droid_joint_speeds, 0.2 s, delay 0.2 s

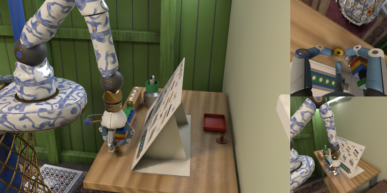R joints 16 37 2 133 -8 11 -96, 378 -81 24, 1 0 -100, 1 100 0, 39, tips 0 -28 132, 24 14 132, -24 14 133. Torso joints 577. Base. Camera 647 -1020 669, -15 89 -42, 99 17 0

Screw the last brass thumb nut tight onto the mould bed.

[-0.01, 0.07, -0.01, -0.04, -0.01, 0.00, 0.01, 0.82, 0.000, 0.005, 0.000, -0.011, -0.006, 0.000, 0.011, -0.008, 0.000, 0.000, 0.000, 0.000, 0.00]
